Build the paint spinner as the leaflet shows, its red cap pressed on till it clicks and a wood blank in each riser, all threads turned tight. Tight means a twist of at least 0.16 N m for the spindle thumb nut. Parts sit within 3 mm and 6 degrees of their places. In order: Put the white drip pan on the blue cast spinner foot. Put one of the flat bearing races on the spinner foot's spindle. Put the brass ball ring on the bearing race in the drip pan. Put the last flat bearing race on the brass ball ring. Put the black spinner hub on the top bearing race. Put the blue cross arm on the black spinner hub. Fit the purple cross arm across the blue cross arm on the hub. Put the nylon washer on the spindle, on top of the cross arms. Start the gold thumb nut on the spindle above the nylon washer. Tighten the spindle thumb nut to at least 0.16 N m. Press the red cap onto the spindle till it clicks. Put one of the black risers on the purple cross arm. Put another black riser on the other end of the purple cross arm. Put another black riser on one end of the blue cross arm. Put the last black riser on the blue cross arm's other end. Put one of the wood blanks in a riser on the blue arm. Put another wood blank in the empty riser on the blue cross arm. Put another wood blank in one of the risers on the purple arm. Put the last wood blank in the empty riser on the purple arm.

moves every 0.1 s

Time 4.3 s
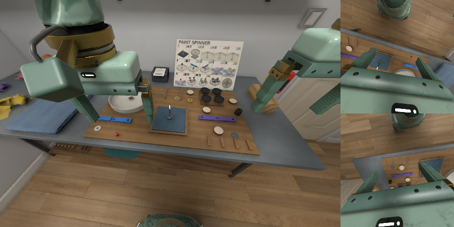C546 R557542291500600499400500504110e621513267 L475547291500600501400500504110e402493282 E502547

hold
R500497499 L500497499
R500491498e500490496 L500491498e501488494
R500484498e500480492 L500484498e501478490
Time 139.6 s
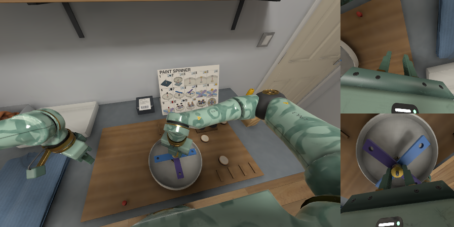C546 R505626303501600499589499455029e576561316 L420611294500600501405500532032e366541246 E488547

R500499500500526500500
R500499500500527500500
R500499500500520500500
hold
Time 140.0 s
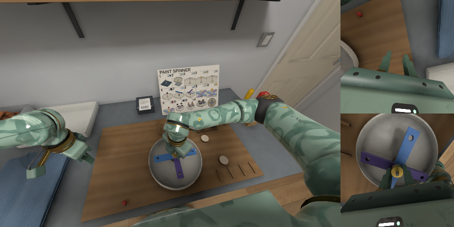C546 R505626303500600499570499428029e577565314 L420611294500600501405500532032e366541246 E488547

hold
R500499500500500500500
R500499500500501500500
R500499500500504500500
R500499500500513500500
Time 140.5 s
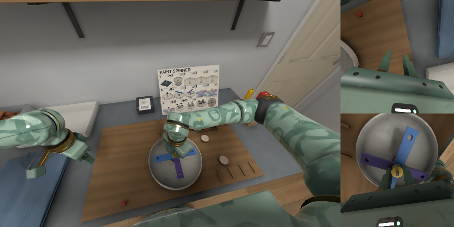C546 R505626303500600499568499426029e577565314 L420611294500600501405500532032e366541246 E488547

R500499500500522500500
R500499500500526500500
R500499500500525500500
R500499500500516500500
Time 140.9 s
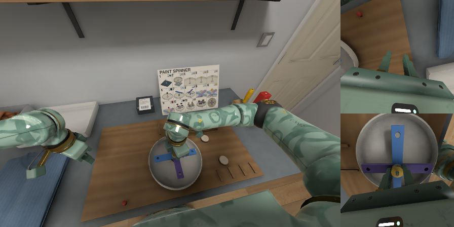C546 R505626303500600499537499407029e578569313 L420611294500600501405500532032e366541246 E488547

hold
hold
R500498500500500500510
R500497500500496500500
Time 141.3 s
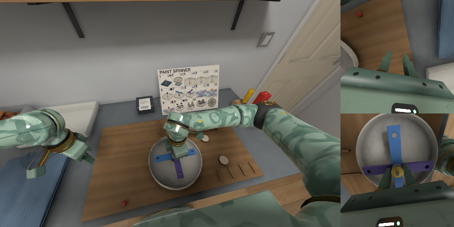C546 R505626303500600499533499405039e578569312 L420611294500600501405500532032e366541246 E488547

R500498500500476500500
R500499500500454500500
R500499499500445500500
R500500499500443500500
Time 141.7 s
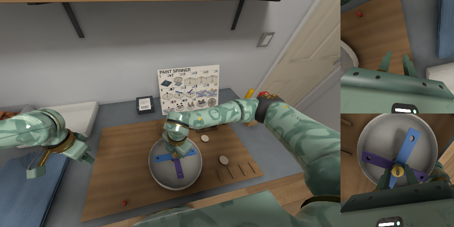C546 R505626303500600499579499439039e577563315 L420611294500600501405500532032e366541246 E488547

R500500499499443500500
R500499500499444500500
R500499500500444500500
R500499499500444501500
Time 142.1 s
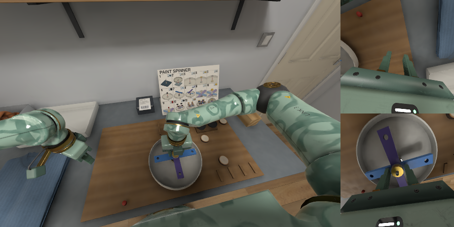C546 R505626304501600499598499522039e575555318 L420611294500600501405500532032e366541246 E488547

R500499499499444501500
R500499499499443500500
R500500500500443500500
R500500500500444500500
